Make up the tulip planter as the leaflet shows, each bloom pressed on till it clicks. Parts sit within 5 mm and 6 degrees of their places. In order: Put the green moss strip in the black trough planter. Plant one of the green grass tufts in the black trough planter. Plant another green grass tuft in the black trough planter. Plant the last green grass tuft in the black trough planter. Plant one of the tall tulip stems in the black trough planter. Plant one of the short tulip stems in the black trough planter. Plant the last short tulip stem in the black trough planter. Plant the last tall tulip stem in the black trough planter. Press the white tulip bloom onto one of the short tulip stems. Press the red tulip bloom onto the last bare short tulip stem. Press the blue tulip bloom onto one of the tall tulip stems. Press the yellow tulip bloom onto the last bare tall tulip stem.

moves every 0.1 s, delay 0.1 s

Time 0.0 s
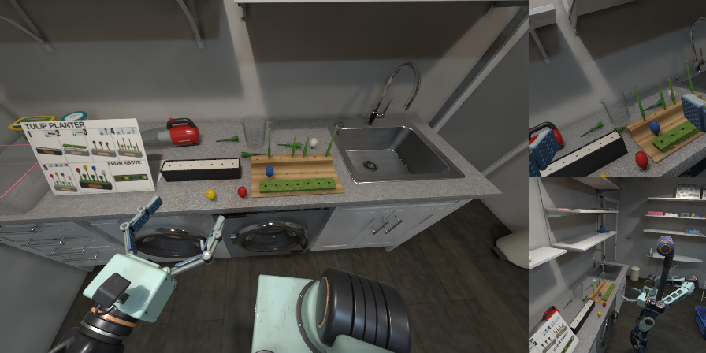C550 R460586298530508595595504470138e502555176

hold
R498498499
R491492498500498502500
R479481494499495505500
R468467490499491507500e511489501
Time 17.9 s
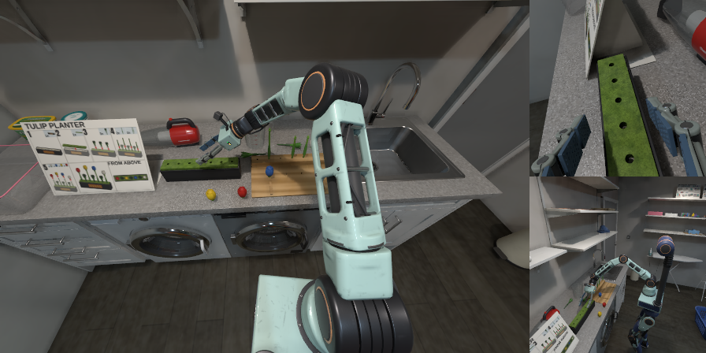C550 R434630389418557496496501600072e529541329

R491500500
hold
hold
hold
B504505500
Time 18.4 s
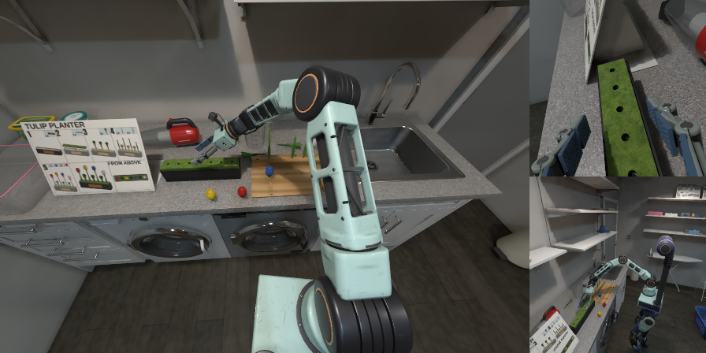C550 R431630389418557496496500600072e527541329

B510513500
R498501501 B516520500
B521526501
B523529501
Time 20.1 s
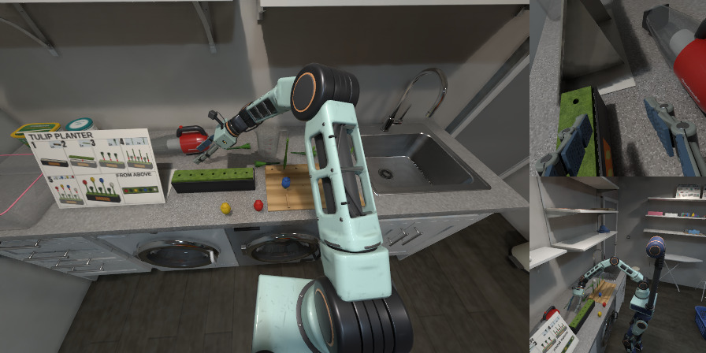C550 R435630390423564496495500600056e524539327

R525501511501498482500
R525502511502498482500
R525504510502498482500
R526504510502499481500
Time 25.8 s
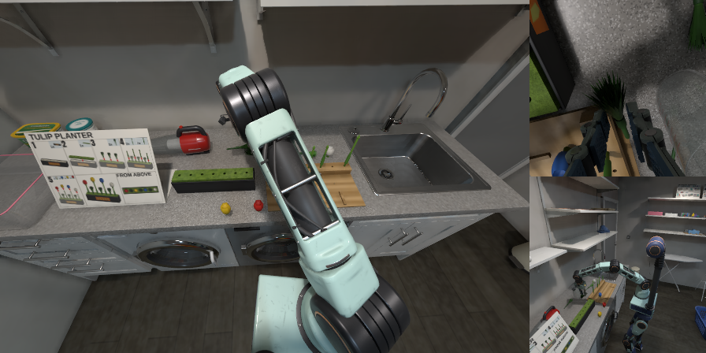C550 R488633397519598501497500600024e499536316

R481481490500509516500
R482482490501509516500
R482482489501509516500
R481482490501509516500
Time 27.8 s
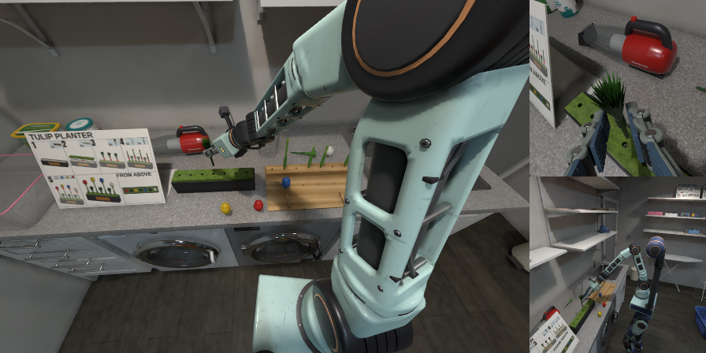C550 R452613371436562545558500581024e526507286

R500510500
hold
hold
hold
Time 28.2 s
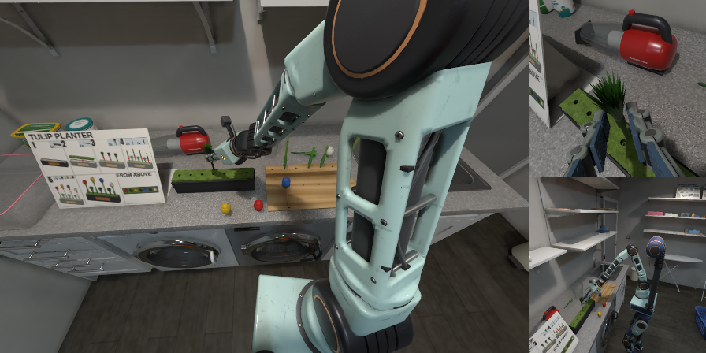C550 R452616372436562546558500581024e525507288

R497503496
R495506493
R496507495
R499508498
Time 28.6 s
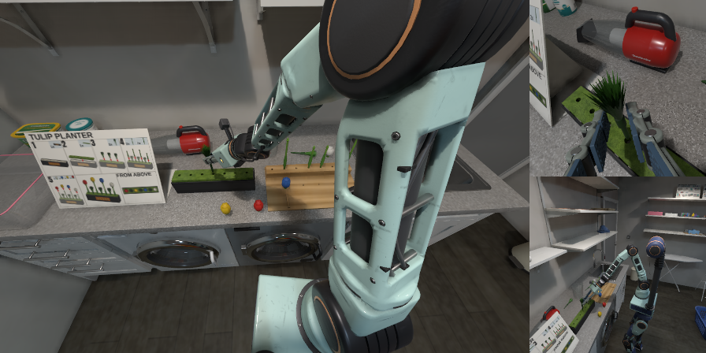C550 R451618370436562546558500581024e524508289

R501509500
R500509500
R500510500
R500513500
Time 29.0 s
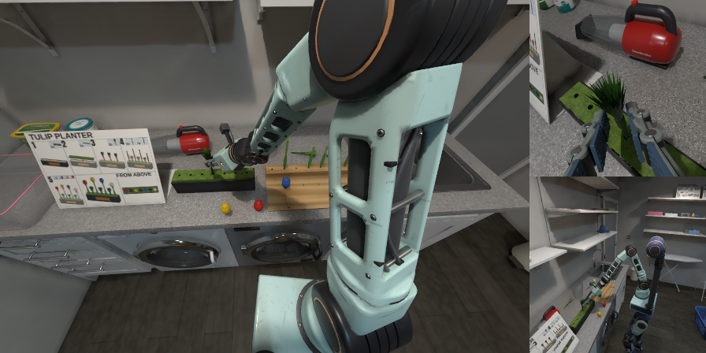C550 R451623370436562546558500581024e522509291

R500516500
R500518500
R500517500
R500515500
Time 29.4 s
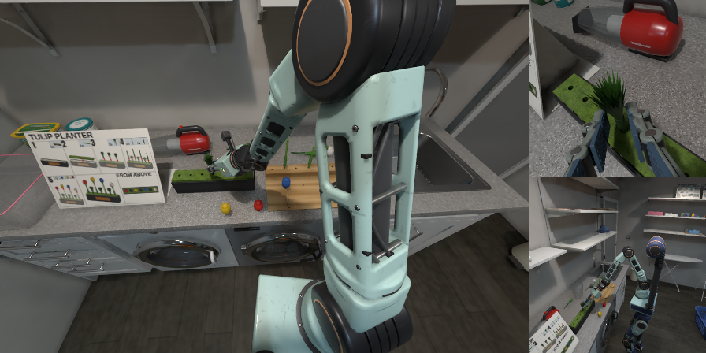C550 R451630370436562546558500581024e519512297

R500508500
R500503499
hold
hold
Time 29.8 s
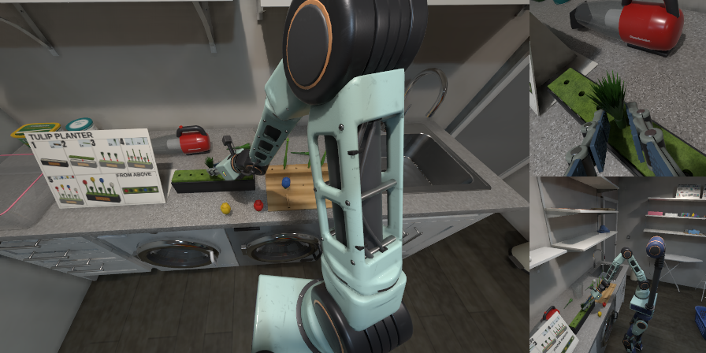C550 R451632370436562546558500581024e518514298

R500500500500500500514
R500500500500500500512
hold
hold
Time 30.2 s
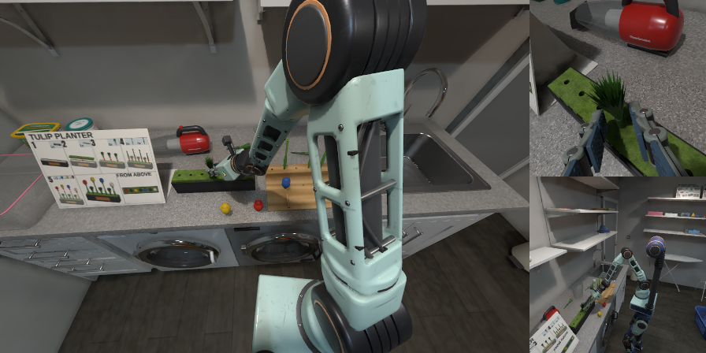C550 R451632369436562546558500581036e518513298

hold
hold
R509497494
R519494487500500500504
R526492485500501500500
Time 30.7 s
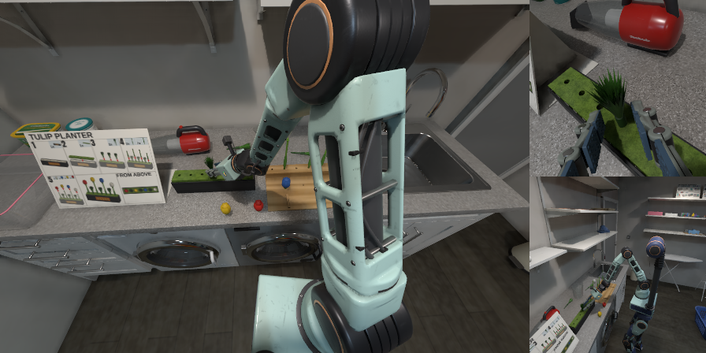C550 R454631368436562546559500581036e520512295

R528492489499503499500
R526492501497508497500
R523492513496513495500
R522492521495516494500
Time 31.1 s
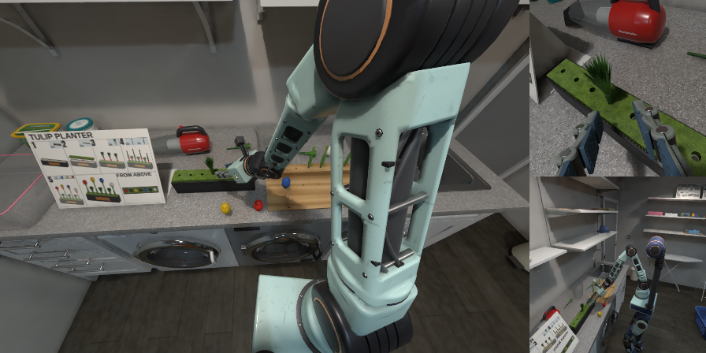C550 R465628366442565550566500576040e524507287

R521493525494517494500
R521492527493517495500
R522492527493517495500
R524491526494517495500
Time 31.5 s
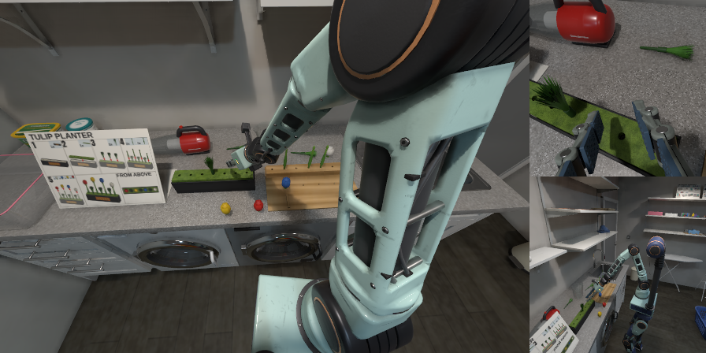C550 R475625376461574555582501557040e526506286

R525490525494518495500
R527489524493518496500
R528489524492518497500
R529489523492517498500
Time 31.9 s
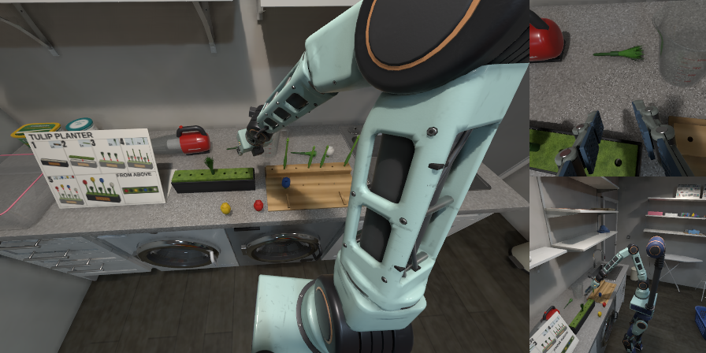C550 R486620387481582555595500532040e534508290

R528489521493517498500e502505510
R529488521493517498500e500505511
R529489520492517499500e502507514
R531490519492518500500
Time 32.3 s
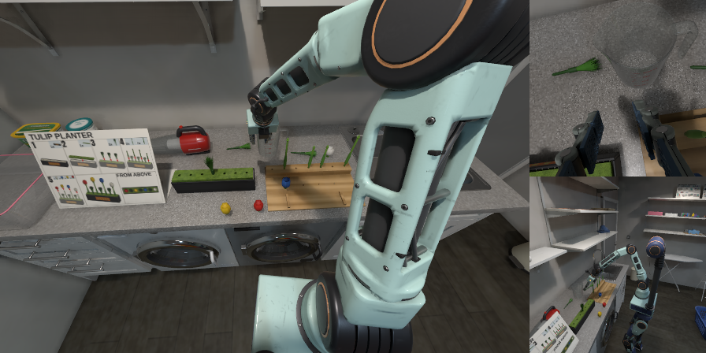C550 R499615396496588547600500507040e536510295

R530492517492518500500
R529494514492517500500
R528498512492517501500e509512519
R528503508493517501500e513513519
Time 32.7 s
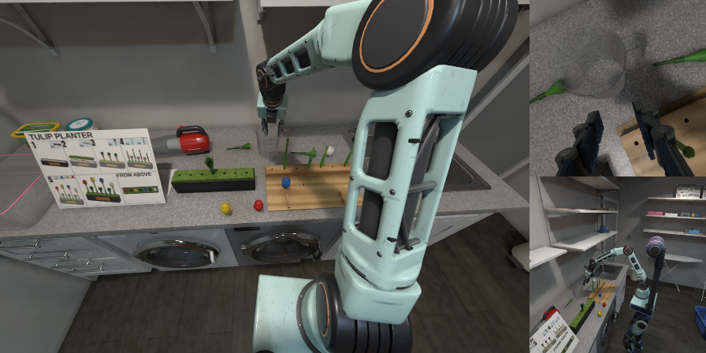C550 R512612403507594534598500480040e538515303

R527508503493517502500e514513517
R524513499493517503500e514513516
R522517496493517503500e515514515
R520521495493517503500e515515515
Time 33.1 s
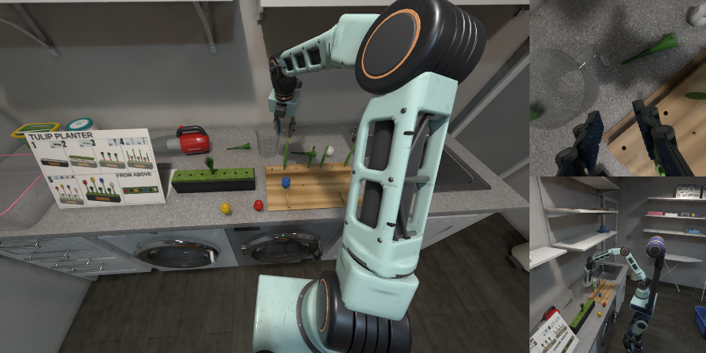C550 R525617403510598519588500452040e545521311

R518522495493517504500e518517515
R516522497493517505500e522520516
R516522500494517505500e521521517
R515520504494517506500e520524517
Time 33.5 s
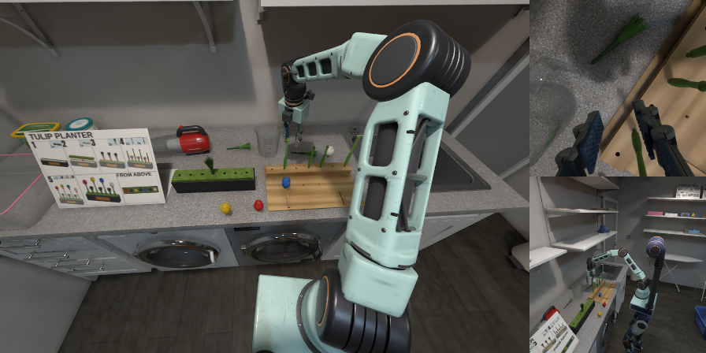C550 R531626401507599508574500433040e554529318

R513517507494517507500e518526516
R513515509495516507500e518527516
R512514510495516507500e521530515
R512513511495517508500e520531514
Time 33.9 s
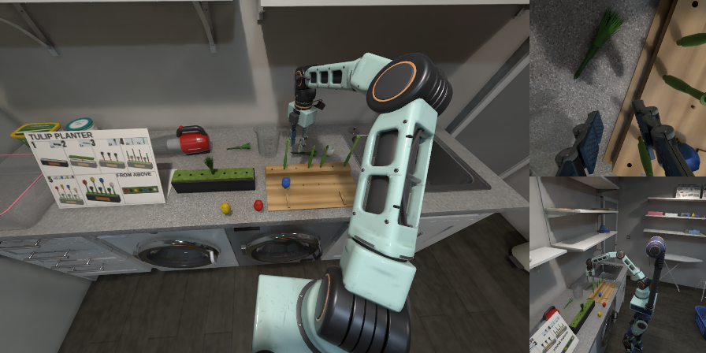C550 R537633405498600499555500416040e562542324

R513512512496517508500e518530511
R513510512497516508500e517528508
R514510511497516509500e518528506
R515510511498516509500e519527504
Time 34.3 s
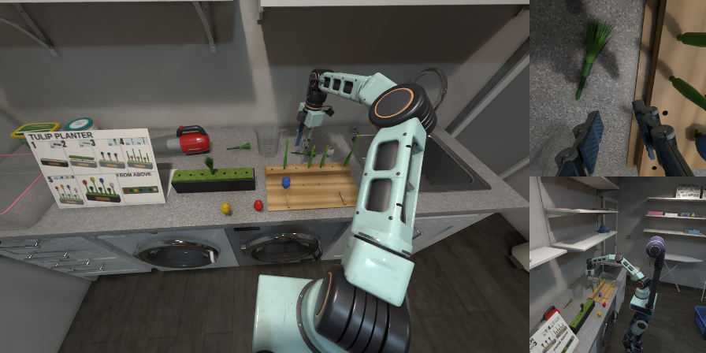C550 R543638410484599495532500405040e570555329

R516510509498516510500e521525500
R517508507499517510500e523521498
R518507507499517510500e524521494
R519508507500517510500e526521492
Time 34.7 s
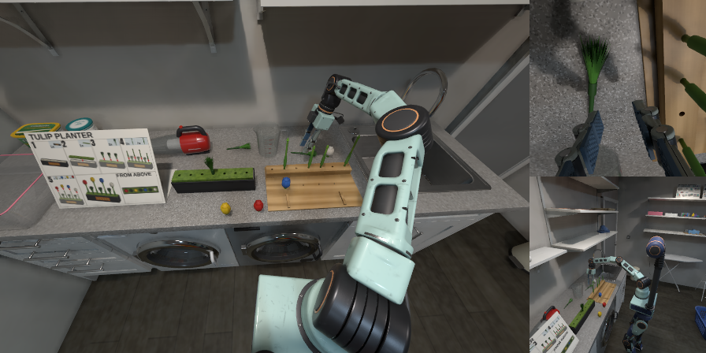C550 R550642414468595498507500400040e580565328

R518508506501516510500e525516490
R517507506501515509500e522514489
R515506506501513507500e520516489
R512505505501510505500e515511491
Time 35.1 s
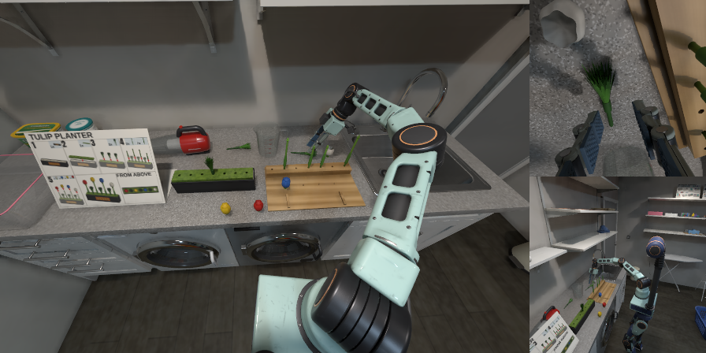C550 R558645416456589507483500401040e589573323

R508503503501507504500
R503501502
hold
R500500500500500500500
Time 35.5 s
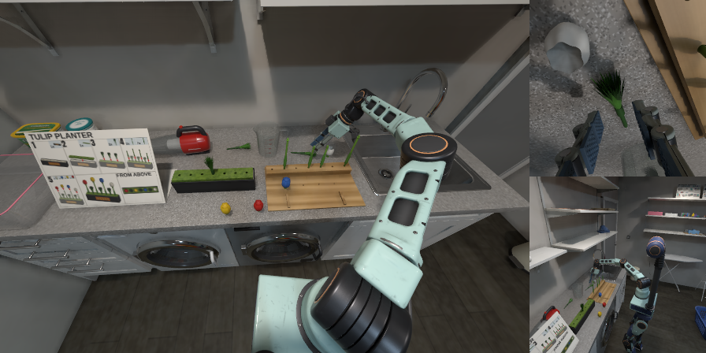C550 R561646417453587512475500403040e592574322

hold
R500500500
hold
R497505501
R493513501
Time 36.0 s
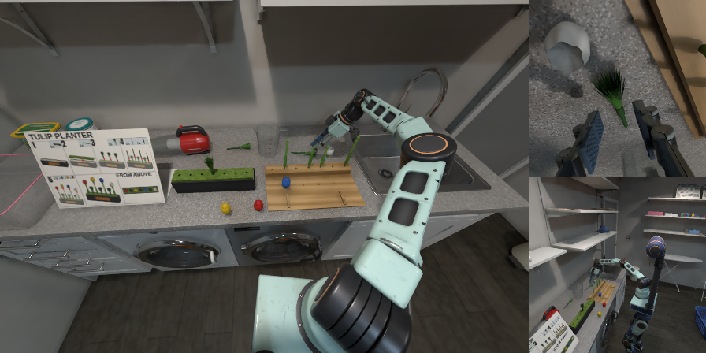C550 R561647418453587512475500403040e592574322

R491517502
R492516502
R493514502
R493512502
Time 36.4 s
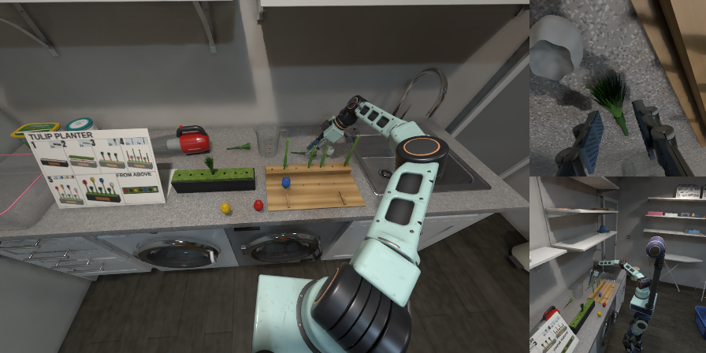C550 R557654418453587512475500403040e591578323

R495509501
R498504501
hold
hold
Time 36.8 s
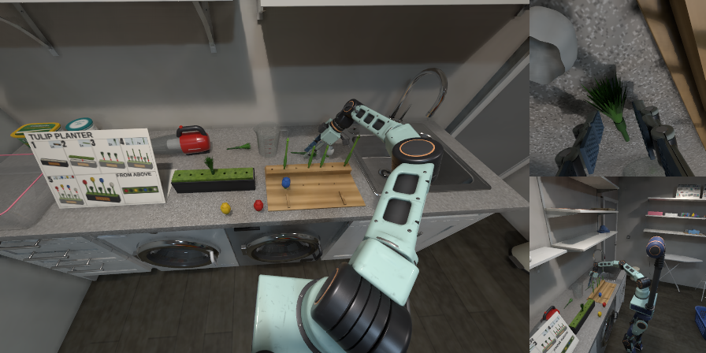C550 R556656419453587512475500403040e590579324

R501500500500500500470
hold
hold
hold
hold
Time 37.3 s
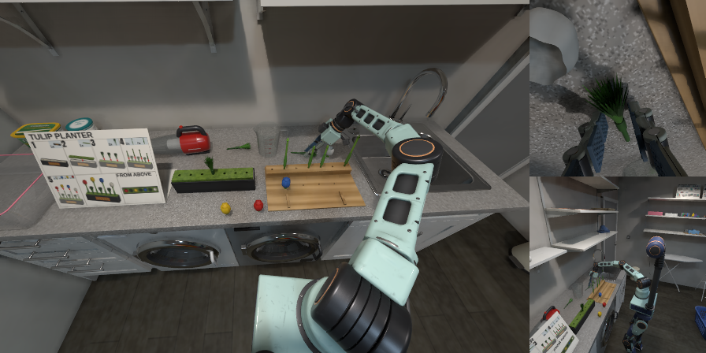C550 R556656419453587512475500403025e590579324

hold
R500494500
R500485500
R500480499
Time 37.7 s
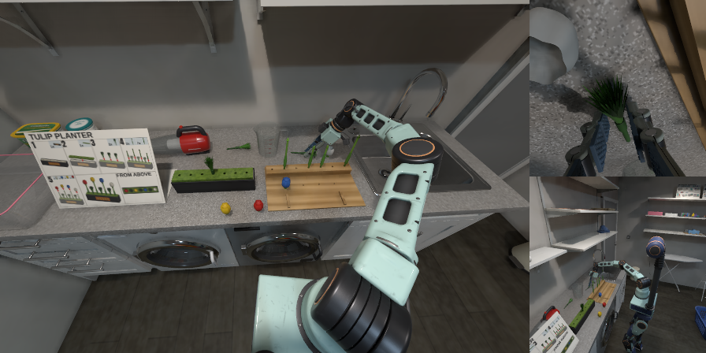C550 R556654419453587512475500403024e590577323

R500481499
R500486500
hold
R499499501
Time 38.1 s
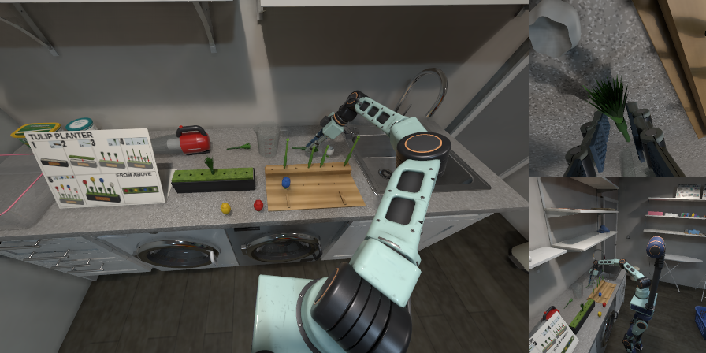C550 R556647419453587512475500403024e590574323

hold
hold
R497498497500497497500
R494495494499493494500
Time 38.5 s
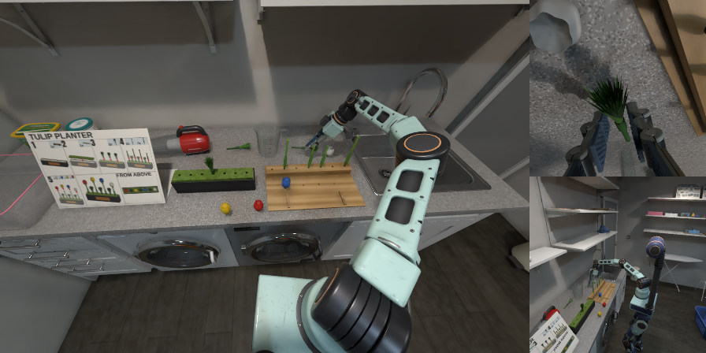C550 R556647419453587512475500403024e589574323

R491491492498490491500
R489490491498488488500
R487489490499487487500
R487488489499486487500
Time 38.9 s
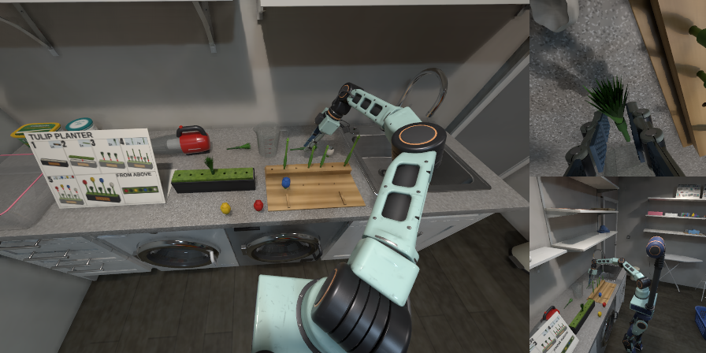C550 R551644415465594503491500400024e583566326

R489488489500486486500
R489489489501487487500
R488489490501487487500
R489489490502486487500
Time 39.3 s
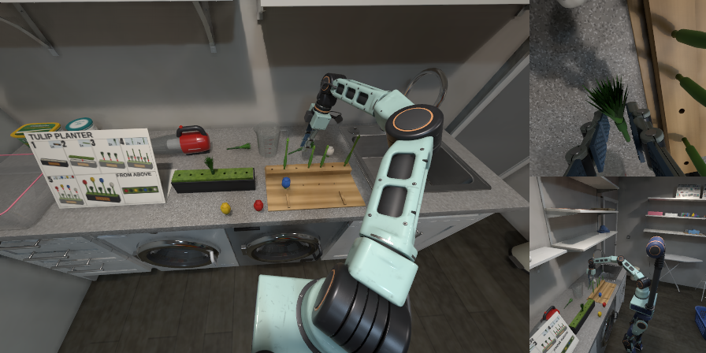C550 R546638410485599499512501401024e576557326

R488489490502486487500
R488487491503487488500
R487485492504486488500
R487484494504486488500
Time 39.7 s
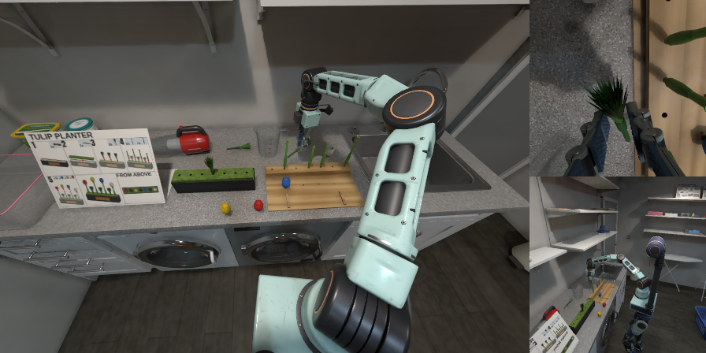C550 R541633406504600502532500405024e570547324

R486482496505486489500
R483480499505486489500
R481476502506486490500
R478474503506485491500
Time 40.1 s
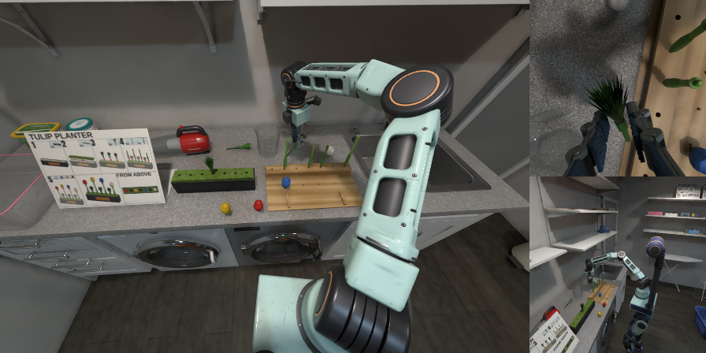C550 R533623405522597514555500416024e563538322

R474474502507485491500
R470476501507485492500
R465479497508484492500e486485492
R462483492508484493500
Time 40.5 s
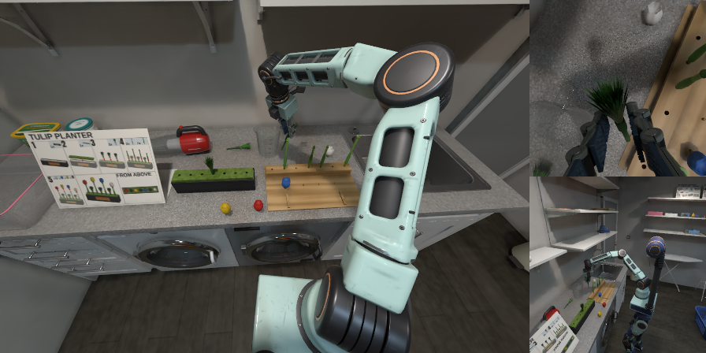C550 R522614406528592528571500429024e555531318

R459489485508484494500
R458494480508485495500
R460498476509485495500
R463500472509484495500
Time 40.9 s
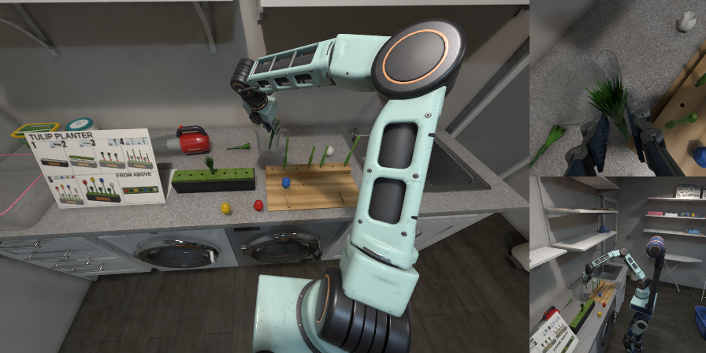C550 R504610399528584547586500448024e548523312

R465502469508484496500e491485484
R467502468508484497500e491486484
R468501468509484498500e491486482
R469499467509484498500e490486482
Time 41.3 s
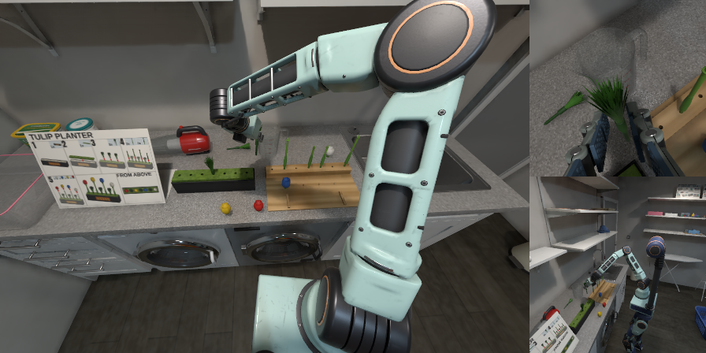C550 R487610384518573566596500474024e544516304

R470498468509485498500e489489484
R472500471508486499500e489492488
R478507478506489500500e490499498
R484515485504493500500e491505509
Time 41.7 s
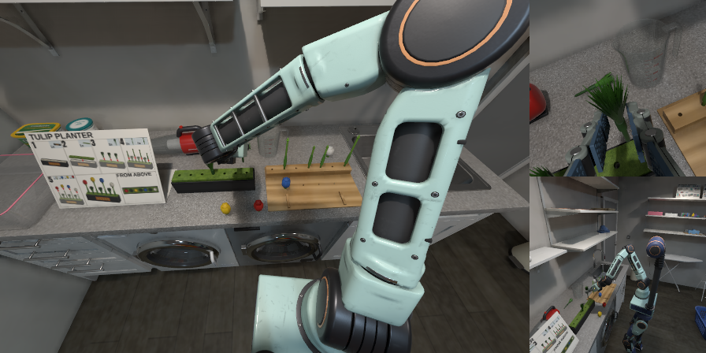C550 R476610373506564576600500492024e539513300

R492519494502496500500
R498518498
R501511500
R500503500
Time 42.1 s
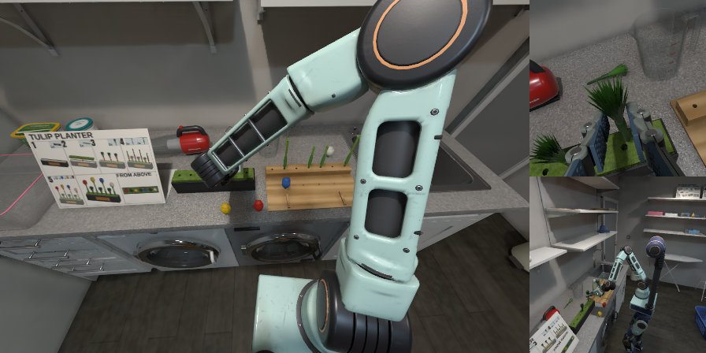C550 R473618370502562578600500497024e537516305

hold
hold
R496502500
R492505500
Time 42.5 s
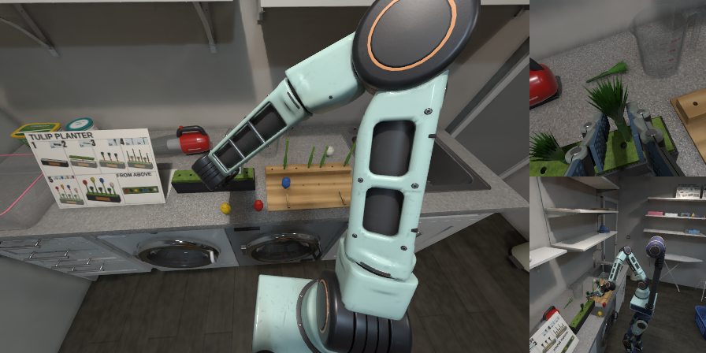C550 R473618370502562578600500497024e536517306

R493507501
R497508500
R500509500
R500509500
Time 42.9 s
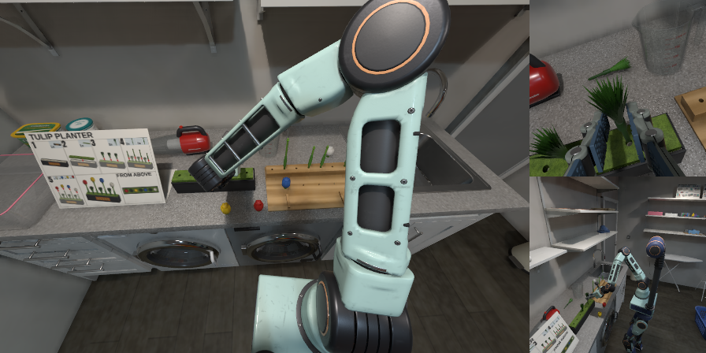C550 R470621370502562578600500497024e534520310

R500510500
R500512499
R500516500
R500518500
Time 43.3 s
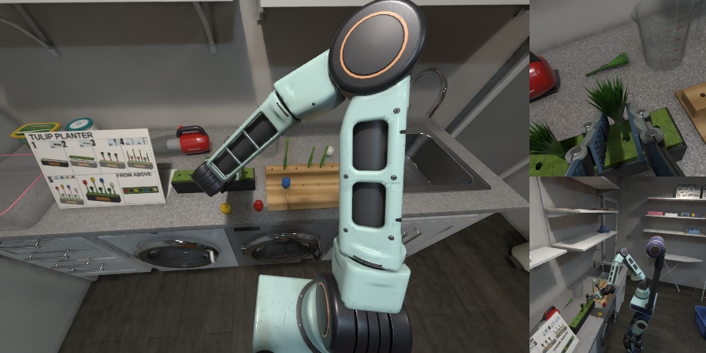C550 R470626370502562578600500497024e532523314

R500518500
R500515500
R500508500
hold
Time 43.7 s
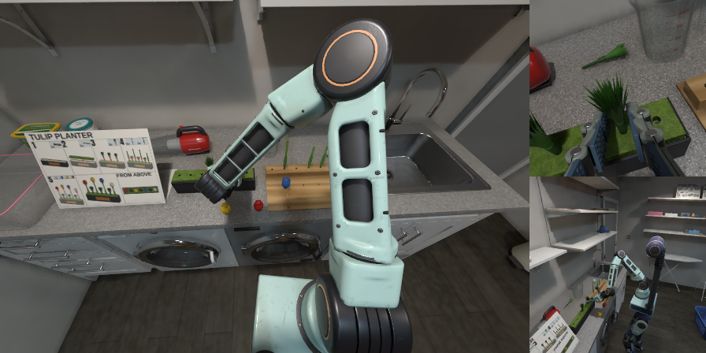C550 R470633370502562579600500497024e530527318

R500501500
hold
R500500500500500500515
R500500500500500500511
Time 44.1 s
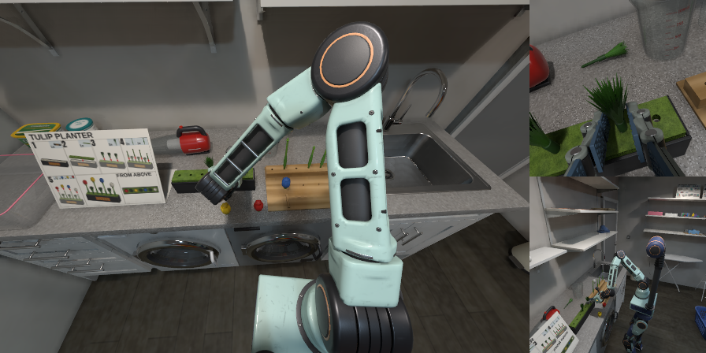C550 R470633370502562579600500497024e530527318

hold
hold
hold
hold
R500498489
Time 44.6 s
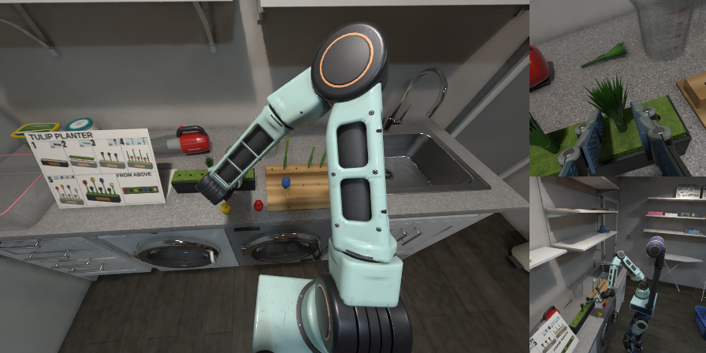C550 R470633370502562579600500497035e531527318

R500495478500500500497e499494494
R499490469500500501500e499490489
R500487468499501501500e500485484
R500478476496504502500e505480478
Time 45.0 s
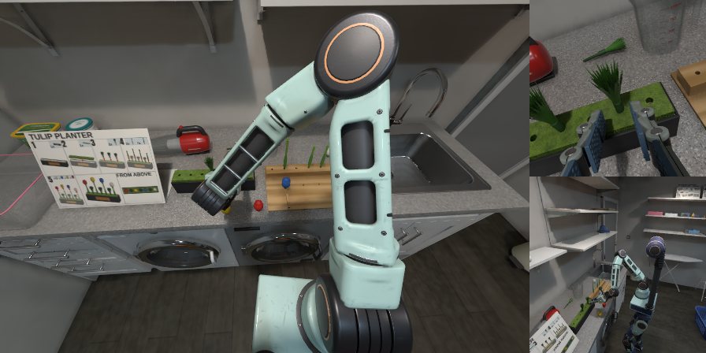C550 R470629358501562578600502497032e530522313

R501469487494508504500e512477472
R500462501493511505500e516479472
R499459513492514506500e517485478
R500465527492515507500e514496493
